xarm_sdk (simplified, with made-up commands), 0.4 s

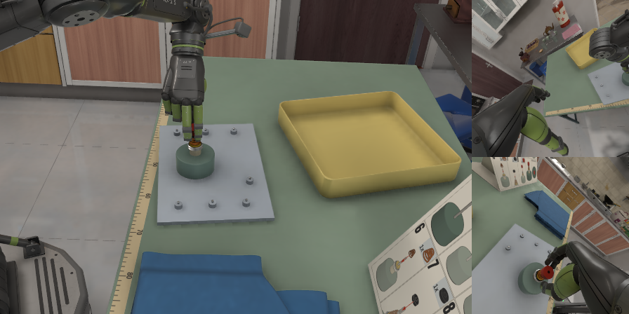R 501 -273 106, 0 1 -100, -38 -92 -1, 33, tips 14 21 124, 24 69 125, 6 69 125, -10 43 57, -22 41 51. L 425 37 321, 0 0 -100, -100 0 0, 96, tips 15 12 123, 21 -106 124, 4 -106 125, -13 -107 122, -28 -104 102. Base. Camera 241 -1107 674, 31 75 -59, 93 -36 4
right.set_servo_cartesian([501.2, -273.4, 106.0, -179.6, -0.1, -22.4])
right.set_gripper_position(291)
right.move_thumb(13.9, 21.1, 124.3)
right.move_index(24.3, 68.9, 125.4)
right.move_middle(6.4, 69.0, 125.5)
right.move_ring(-10.4, 42.6, 56.8)
right.move_little(-22.3, 41.0, 51.2)
left.set_servo_cartesian([425.5, 37.3, 320.6, 179.9, 0.0, -89.9])
left.set_gripper_position(850)
left.move_thumb(15.0, 12.0, 123.1)
left.move_index(21.1, -105.7, 124.2)
left.move_middle(4.0, -106.2, 125.3)
left.move_ring(-12.5, -106.9, 121.5)
left.move_little(-28.1, -104.4, 102.2)
base.move(0.0, 0.0, 0.0)

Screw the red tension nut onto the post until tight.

right.set_servo_cartesian([501.5, -272.9, 105.5, -179.6, -0.1, 27.9])
right.set_gripper_position(294)
right.move_thumb(14.9, 22.4, 124.3)
right.move_index(24.2, 71.5, 125.4)
right.move_middle(6.4, 70.6, 125.0)
right.move_ring(-10.4, 40.4, 64.6)
right.move_little(-21.1, 38.4, 57.8)
left.set_servo_cartesian([425.5, 36.8, 320.5, 179.9, 0.0, -89.9])
